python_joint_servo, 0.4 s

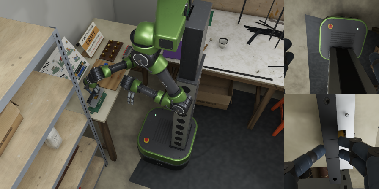R joints -51 25 71 -33 -70 -126, 506 197 888, 3 0 -100, -100 -1 -3, 17, tips 0 -17 144, 12 17 146, -12 17 146. L joints -8 -39 137 40 -91 100, 222 132 902, 0 0 -100, 0 -100 0, 125, tips 0 71 145, 12 -71 147, -12 -70 147. Torso joints 692. Base. Camera -238 1089 2369, 23 -54 -81, -94 -34 -4
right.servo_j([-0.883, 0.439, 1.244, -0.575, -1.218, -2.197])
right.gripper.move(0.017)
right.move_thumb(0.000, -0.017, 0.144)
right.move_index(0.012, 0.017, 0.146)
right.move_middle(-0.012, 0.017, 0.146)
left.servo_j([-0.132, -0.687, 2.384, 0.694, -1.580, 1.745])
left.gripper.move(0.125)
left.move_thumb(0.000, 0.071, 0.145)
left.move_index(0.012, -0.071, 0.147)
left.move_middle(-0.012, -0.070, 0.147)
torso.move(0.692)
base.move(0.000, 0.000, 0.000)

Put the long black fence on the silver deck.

right.servo_j([-0.872, 0.453, 1.221, -0.544, -1.228, -2.215])
right.gripper.move(0.002)
right.move_thumb(0.000, 0.000, 0.137)
right.move_index(0.012, 0.001, 0.140)
right.move_middle(-0.012, 0.000, 0.139)
left.gripper.move(0.124)
left.move_thumb(0.000, 0.071, 0.146)
left.move_index(0.012, -0.070, 0.147)
